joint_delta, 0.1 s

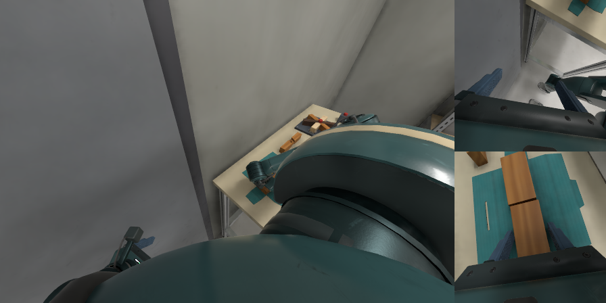R joints 25 75 -72 116 -149 88 150, 259 -470 22, -3 -59 -81, -100 6 0, 70. L joints -4 14 -35 133 -154 88 -25, 286 3 107, 20 -54 -82, -95 -33 -1, 110. Torso joints 473. Base. Head -42 44. Camera 90 -55 604, 54 -48 -70, -67 -74 0

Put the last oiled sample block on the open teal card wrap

R498507501501500489501508 B500500500
